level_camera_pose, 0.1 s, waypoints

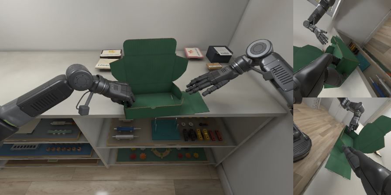R 282 398 410, -4 100 -1, -100 -4 0, 29, tips 56 104 74, 27 143 97, 5 152 104, -18 145 97, -40 123 85. L -91 418 382, 6 93 36, -100 6 1, 3, tips 16 -38 123, 25 -57 125, 9 -56 124, -10 -43 56, -21 -42 51. Base. Head 0 36. Camera 1274, 0 71 71, 100 0 0
R570599353496600499400496500029t500500500i500500500m500500500r500500500l500500500 L477604345506593536400506501003t500500500i500500500m500500500r500500500l500500500 B500500500 E500500

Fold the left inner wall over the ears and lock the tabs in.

R570604353511599499401511500030t500500501i500501499m500503496 L478605345504593537400504501000t504466482i495518492m496515492 E501500
